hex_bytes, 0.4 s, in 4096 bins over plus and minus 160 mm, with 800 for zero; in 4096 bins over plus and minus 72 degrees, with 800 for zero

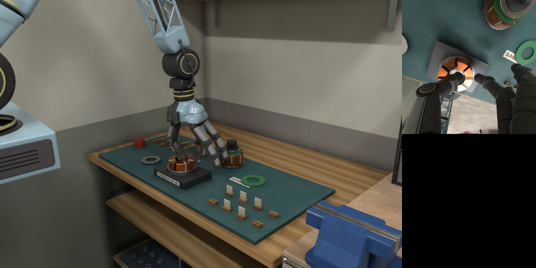R -43 412 1014, 6 100 -3, 90 -7 -42, 24, tips 0 -25 176, 30 99 174, 0 22 179, -30 100 174. Camera 497, -1 32 95, 100 3 0

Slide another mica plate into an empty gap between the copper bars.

8068156CE800800800D668008008008008A87868008008008008B577B
